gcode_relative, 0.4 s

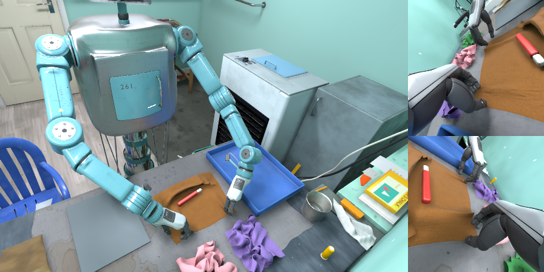R 582 -57 23, 4 5 -100, 61 79 6, 32, tips 15 23 124, 22 70 126, 3 70 126. L 588 179 22, 3 -5 -100, -59 81 -6, 30, tips 15 -25 125, 22 -71 126, 4 -69 125. Base. Camera 945 -253 814, -62 46 -64, 53 84 9

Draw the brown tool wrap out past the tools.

T1 G91 G1 X1.9 Y5.5 Z1.5 A-0.8 B0.9 C2.4 S35.8
T1 M100 (index) -1.1 -0.5 0.3
T2 G91 G1 X-0.1 Y-2.4 Z2.7 A0.8 B0.3 C-3.0 S38.1
